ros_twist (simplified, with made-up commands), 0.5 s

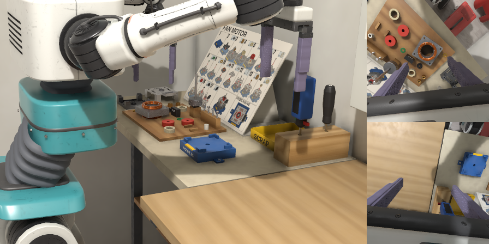R 480 -225 257, 0 0 -100, 0 100 0, 128. L 400 350 128, 0 0 -100, -80 60 0, 102. Base. Camera -267 -1302 575, 40 86 -31, 91 -42 2

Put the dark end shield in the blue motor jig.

right_twist: {linear: {x: 0.000, y: 0.000, z: 0.000}, angular: {x: 0.00, y: 0.00, z: 0.00}}
right_gripper: {position: 0.128}
left_twist: {linear: {x: -0.016, y: 0.155, z: -0.073}, angular: {x: 0.00, y: -0.01, z: 0.68}}
left_gripper: {position: 0.102}
cmd_vel: {linear: {x: 0.000, y: 0.000}, angular: {z: 0.000}}
